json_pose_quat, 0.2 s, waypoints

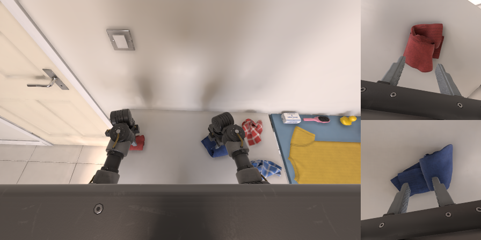R 440 -187 816, -6 -2 -100, -92 -39 6, 45. L 452 243 846, 0 0 -100, 98 17 0, 60. Base. Head 0 60. Camera 117 0 1619, 50 0 -87, 0 -100 0
{"right": {"position": [0.440, -0.187, 0.816], "rotation": [0.023, 0.834, -0.551, -0.018], "gripper": 0.045}, "left": {"position": [0.452, 0.243, 0.846], "rotation": [0.002, 0.643, 0.766, 0.000], "gripper": 0.060}, "base": [0.000, 0.000, 0.000], "head": [0.000, 1.046]}

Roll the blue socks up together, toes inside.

{"right": {"position": [0.428, -0.192, 0.822], "rotation": [-0.013, 0.829, -0.558, 0.004], "gripper": 0.049}, "left": {"position": [0.452, 0.243, 0.847]}}
